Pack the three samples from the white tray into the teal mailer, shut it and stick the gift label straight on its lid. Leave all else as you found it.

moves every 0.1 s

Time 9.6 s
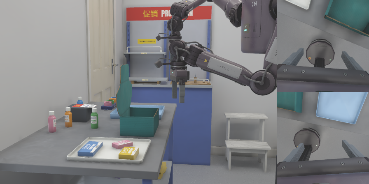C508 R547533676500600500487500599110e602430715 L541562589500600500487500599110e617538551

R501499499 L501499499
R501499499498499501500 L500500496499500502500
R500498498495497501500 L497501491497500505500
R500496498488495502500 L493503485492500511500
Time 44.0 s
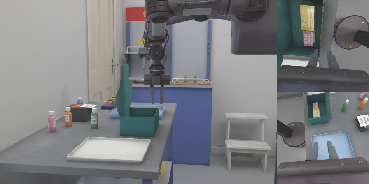C508 R512536694487581443402500522026e586459694 L520566597500600500599500484025e519471528

hold
hold
R502498496
R503498496 L501500498
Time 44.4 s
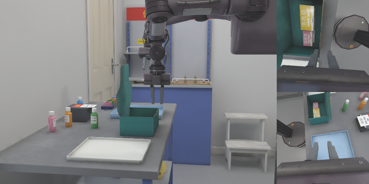C508 R512536693487581443402500522026e586459694 L520566597500600500599500484025e519471528

hold
L501499498
hold
hold
B501504501
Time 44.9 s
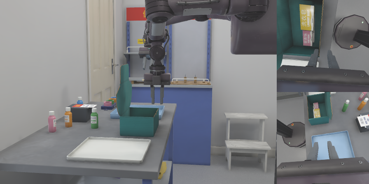C508 R512536693487581443402500522026e587459694 L520566597500600500599500484025e519471528

B504516505
B508531510
B511543513
B511546515
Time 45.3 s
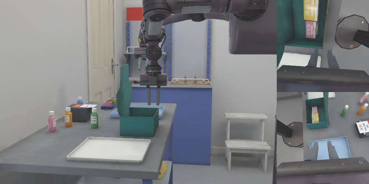C508 R506536685488581442402500520026e578458683 L515566588500600499599500486025e513471514

B510542514
B507530510
B504513503
hold
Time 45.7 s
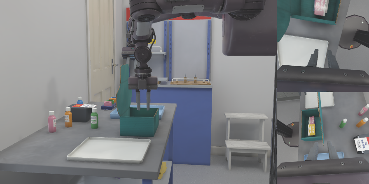C508 R491535661491582443401501516026e567458670 L504567566501600501599499490025e508471499

hold
hold
hold
hold
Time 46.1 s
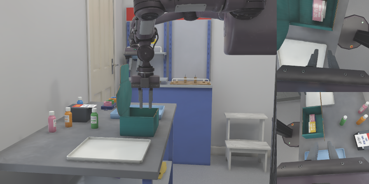C508 R494536667490581442401500517026e568459671 L507566571500600499599500489025e508471501

hold
hold
hold
hold
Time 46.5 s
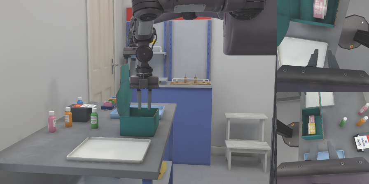C508 R493536665491581442401500517026e567459670 L506566569500600500599500489025e508471500

hold
Le501512498
Le502522496
R501499496 Le503525496
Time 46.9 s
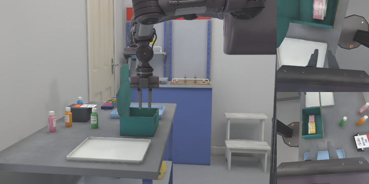C508 R493536665490581442401500517026e568458670 L506566569500600500599500489025e508476499

Le504526497
Le504522499
hold
hold
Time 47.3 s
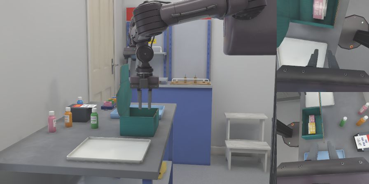C508 R493536665490581442401500517026e567459670 L506566569500600500599500489025e510484498

hold
hold
R502508498 L489495495507500499500e500493481
R502518499 L476490492515501498500e501484462
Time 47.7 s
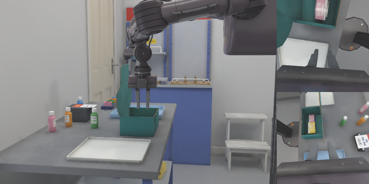C508 R493539666490581442401500517026e567459670 L502565568501600507599500489025e510483495

R501525498 L465486490521502497500e506487451
R500526497 L459482490524502496500
R500523496 L457479496526502497500
R500518496 L459476503525502498500
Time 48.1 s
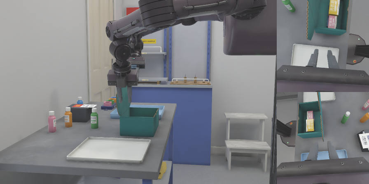C508 R492549665491581442401500517026e565465669 L484557566507591541599499486025e514480474

R501510497 L469477511521502498500
R502502498500500501500 L481482515516501498500
L492489511509500499500
R503499499
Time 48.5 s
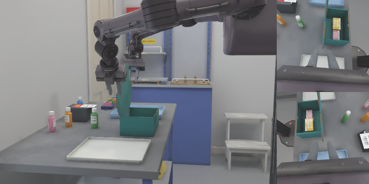C508 R492551664490581442401500517026e565467669 L477551571509581558599500484025e516481471

hold
L501500498500500500500
L501500499
hold
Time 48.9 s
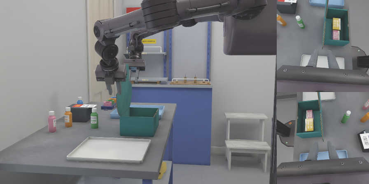C508 R492551664490581442401500517026e566467669 L477551571509581558599500484025e516482471

hold
R501499499
R501499499
hold
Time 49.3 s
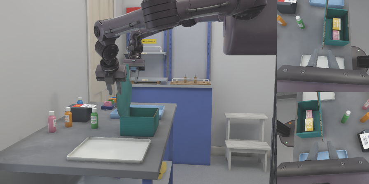C508 R492551664490581442401500517026e565467669 L477551571509581558599500484025e516482471

hold
R501506493 L502507503
R501514487500499500500 L504515508
R501518484 L504519512
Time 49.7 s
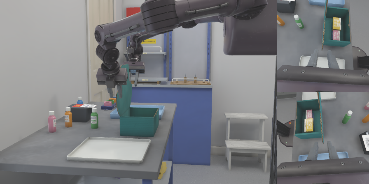C508 R492555661491581442401500516026e565469669 L477555573509581558599500484025e515483473

R500518484 L503518513
R500517486 L504517511
R500513488 L503512508
R501506492 L502506504
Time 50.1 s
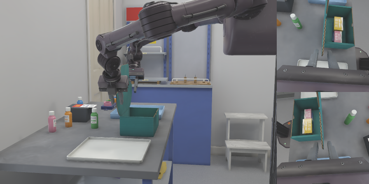C508 R491562656491581442401500516026e565473669 L478562578510581558599500484025e514487478

hold
hold
R502499499500500500474 L501499498500500500474
hold
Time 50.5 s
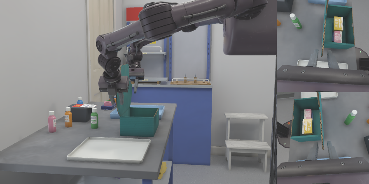C508 R491562656491581442401500516026e565474669 L478562578509581558599500484025e514487478

hold
hold
hold
hold
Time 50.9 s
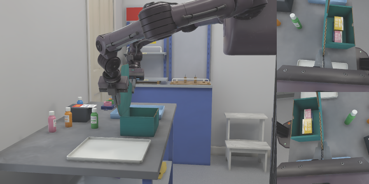C508 R491562656491581442401500516003e565474668 L478562578509581558599500484002e514487478

hold
hold
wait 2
R505499498500506499500 L504499499500494500500
R508499497500512499500 L507499499500488500500
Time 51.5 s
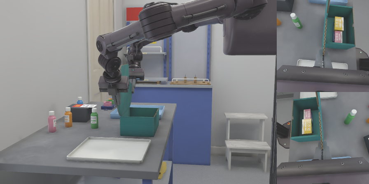C508 R491562656490581442401500517002e567474670 L478562578509581558599500485002e515488477

R512499496500516500500 L511499499500483500500e507505486
R513499494500519500500 L513499499501481500500
R512499493500521500500 L513499501501479500500
R511499493499523500500 L512499502500478500500
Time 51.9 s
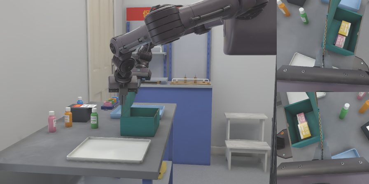C508 R496562655473581448411500546002e586477680 L483562578490581558599500516002e519491470

R510499492499523500500 L511499503501477500500
R509499491500523500500 L511499504501477500500
R509499490500522500500 L511499505500478500500
R509499489499522500500 L511499506500478500500e497508513
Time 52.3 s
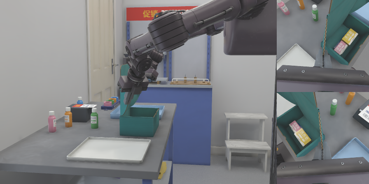C508 R500562651457581461433500574002e601478684 L488562580471581551587500549002e520495470

R508499489499522500500 L511500507500478500500e496510518
R507499488500522500500 L510500507500478500500e496512523
R506499487500522500500 L509500508500478499500e496514528
R505500487500522500500 L508500509500478499500e497517534
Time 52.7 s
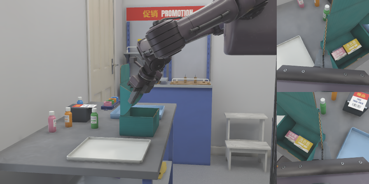C508 R502562648447581476458500591002e607478684 L492562583457581540568500573002e519500479

R504500487500522500500 L508501509500478500500e500520539
R503499487500521500500 L507500510500478500500
R502499488500520500500e485504498 L506499510500479500500
R501500488500519501500 L505499510501480501500e520530545
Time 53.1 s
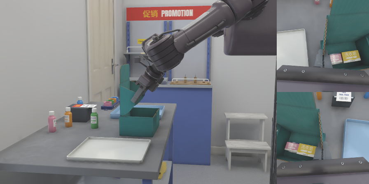C508 R504562642442581498495500600002e605480684 L494562588445581521536500593002e521510497

R502501489500517503500 L505501509501483503500e531537536
R504503490500514506500 L507503506501486506500e531532523
R505505490501510510500 L510504503502490509500e511510507
R507506492501507512500 L510506501503493512500e491491498
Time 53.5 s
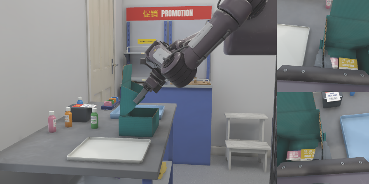C508 R504563639437577511516500599002e602483683 L496563591437577510515500599002e532523508

R507508494501503514500 L509507501503497513500e479479497
R507510496502500514500 L508508499502500514500e476474501
R507510498502499515500 L508509499502501515500e478473508
R507511498503499515500e498524493 L507511499503501516500e482474515
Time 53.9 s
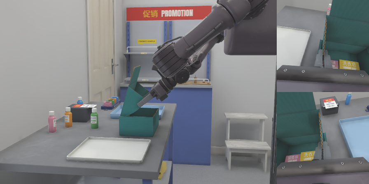C508 R507567637421559516521502598002e604488682 L500567591420559509511499599002e524514508

R507512498503499516500e497529490 L507512498503501517500e487478522
R507513499503498515500 L506511497502502517500e493482525
R506511500504497513500 L504509497501503515500e497486524
R504508500504495509500 L502507497499503512500e498489518
